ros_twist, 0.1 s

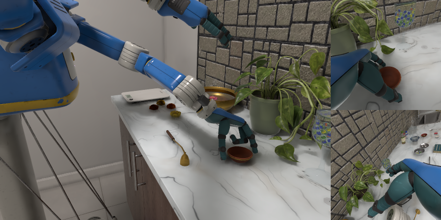R 487 -265 345, 71 44 -55, 35 -90 -27, 96, tips 15 -12 123, 21 106 124, 4 106 125. L 562 -334 25, 1 -54 -84, -100 -1 -1, 59, tips 15 4 125, 15 -97 125, 6 -44 74. Camera 201 -828 373, 27 90 -35, 96 -29 -2

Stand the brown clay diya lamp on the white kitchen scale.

right_twist: {linear: {x: 0.000, y: 0.000, z: 0.000}, angular: {x: 0.00, y: 0.00, z: 0.00}}
right_gripper: {position: 0.096}
right_thumb: {thumb_x: 0.000, thumb_y: 0.000, thumb_z: 0.000}
right_index: {index_x: 0.000, index_y: 0.000, index_z: 0.000}
right_middle: {middle_x: 0.000, middle_y: 0.000, middle_z: 0.000}
left_twist: {linear: {x: 0.000, y: 0.000, z: 0.000}, angular: {x: 0.00, y: 0.00, z: 0.00}}
left_gripper: {position: 0.053}
left_thumb: {thumb_x: 0.000, thumb_y: 0.000, thumb_z: 0.000}
left_index: {index_x: 0.000, index_y: 0.000, index_z: 0.000}
left_middle: {middle_x: 0.000, middle_y: 0.000, middle_z: 0.000}
